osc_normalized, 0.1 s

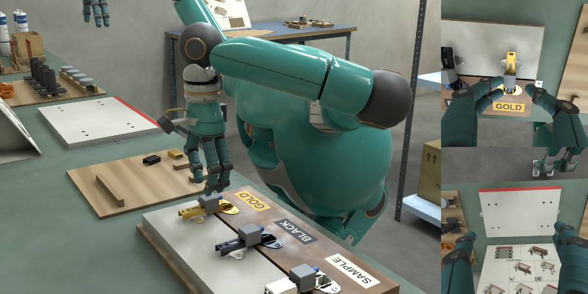R 422 -438 291, 0 0 -100, 0 100 0, 126, tips 0 -75 146, 12 74 147, -12 74 147. L 485 328 86, 0 2 -100, 0 -100 -2, 35, tips 0 27 145, 12 -26 146, -12 -26 146. Base. Camera 867 1034 447, -47 -81 -35, -86 51 -2

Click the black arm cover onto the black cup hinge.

[0.000, 0.000, 0.000, 0.000, 0.000, 0.000, -1.00, 0.000, 0.000, 0.000, 0.000, 0.000, 0.000, 0.000, 0.000, 0.000, -0.012, -0.119, 0.006, 0.000, -0.001, 0.026, 0.43, 0.000, 0.000, 0.000, 0.000, 0.000, 0.000, 0.000, 0.000, 0.000, 0.000, 0.000, 0.000]
